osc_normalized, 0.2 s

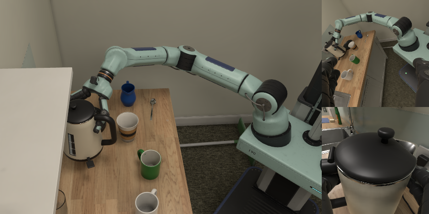R 675 -700 199, 88 19 -44, 21 -98 0, 121, tips 0 -74 177, 15 67 178, -15 71 178. L 396 69 480, -21 -76 -61, -79 50 -35, 152, tips 0 92 177, 15 -91 178, -15 -91 178. Camera 1157 -2 1099, -58 -41 -71, -62 78 6

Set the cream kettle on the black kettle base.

[-0.152, -0.165, 0.007, -0.007, -0.008, -0.221, -0.39, 0.000, 0.000, 0.000, 0.000, 0.000, 0.000, 0.000, 0.000, 0.000, 0.000, 0.001, 0.000, 0.000, 0.000, 0.001, -1.00, 0.000, 0.000, 0.000, 0.000, 0.000, 0.000, 0.000, 0.000, 0.000]
